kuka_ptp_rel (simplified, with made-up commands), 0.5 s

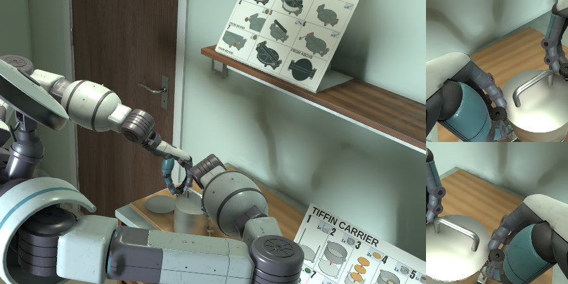R joints 109 45 -91 118 53 -62 79, 691 -15 992, -4 25 -97, 99 15 -1, 17, tips 22 41 153, 34 78 154, 8 78 154. L joints 122 58 -106 121 60 -50 72, 681 141 992, -5 -25 -97, -99 14 2, 17, tips 22 -39 152, 34 -78 154, 9 -75 154. Torso joints 458. Base. Camera -379 -1217 2075, 58 66 -47, 77 -63 7

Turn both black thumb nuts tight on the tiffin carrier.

R: PTP_REL {A1 -1.72, A2 -11.70, A3 1.88, A4 -0.02, A5 -6.90, A6 -37.05, A7 45.04}
R: GRIP(3.7)
R: SET_thumb({thumb_x -0.8, thumb_y -15.6, thumb_z 5.2})
R: SET_index({index_x 1.3, index_y 7.9, index_z 2.3})
R: SET_middle({middle_x 0.5, middle_y 7.4, middle_z 3.2})
L: PTP_REL {A1 0.05, A2 -1.02, A3 0.30, A4 -9.53, A5 34.17, A6 7.47, A7 -52.95}
L: GRIP(3.3)
L: SET_thumb({thumb_x -0.6, thumb_y 15.1, thumb_z 4.9})
L: SET_index({index_x 1.7, index_y -8.7, index_z 2.8})
L: SET_middle({middle_x 0.6, middle_y -6.5, middle_z 3.4})
SET_torso({t1 -1.6})
